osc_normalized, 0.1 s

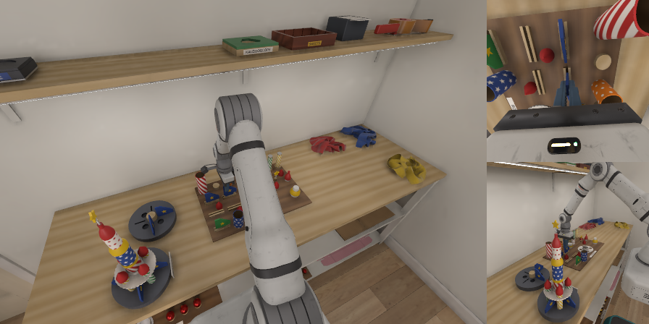R 621 -82 854, 0 0 -100, 100 -2 0, 4. Camera 1 115 1586, 68 -31 -66, -42 -91 0

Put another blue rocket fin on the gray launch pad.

[0.002, 0.023, 0.094, 0.000, 0.001, 0.028, 0.92]
